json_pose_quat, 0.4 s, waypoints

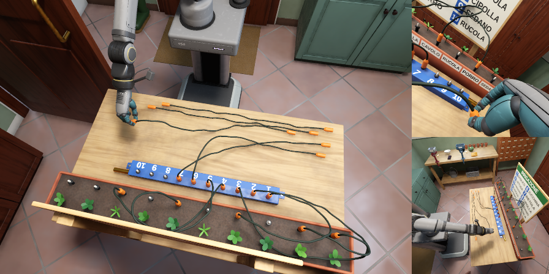R 592 -92 151, 11 16 -98, 98 -17 8, 2, tips 12 29 104, 14 49 106, 5 37 53. Base. Camera 930 255 892, -40 -12 -91, -21 98 -4
{"arm": {"position": [0.592, -0.092, 0.151], "rotation": [0.024, -0.758, -0.645, -0.094], "gripper": 0.002, "thumb": [0.012, 0.029, 0.104], "index": [0.014, 0.049, 0.106], "middle": [0.005, 0.037, 0.053]}, "base": [0.000, 0.000, 0.000]}

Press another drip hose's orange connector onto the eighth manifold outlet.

{"arm": {"position": [0.681, -0.012, 0.149], "rotation": [0.170, -0.750, -0.576, -0.279], "gripper": 0.000, "thumb": [0.015, 0.050, 0.096], "index": [0.017, 0.028, 0.096]}}
